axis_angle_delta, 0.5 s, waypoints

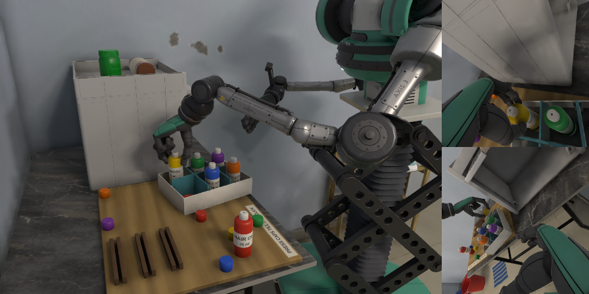R 305 -161 834, -4 98 -20, 93 -3 -37, 96, tips 15 -12 123, 21 106 124, 4 106 125, -13 107 122, -28 104 102. L 577 91 803, -1 -3 -100, -86 51 0, 28, tips 15 -26 124, 24 -69 125, 7 -70 125, -10 -43 56, -22 -41 51. Base. Camera 528 879 1146, -8 -93 -37, -100 8 1

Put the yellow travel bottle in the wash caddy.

right position: 0.0 0.0 0.0; thumb: 0.0 0.0 0.0
left position: 0.0 0.0 -2.0; rotation: 0.30 -0.89 0.35 0.1; gripper: 1.3; thumb: 0.1 -2.0 -0.6; index: -0.1 1.0 -0.2; middle: -0.1 1.1 -0.4; ring: 0.0 0.0 0.0; little: 0.0 0.0 0.0
base: 0.0 0.0 0.0
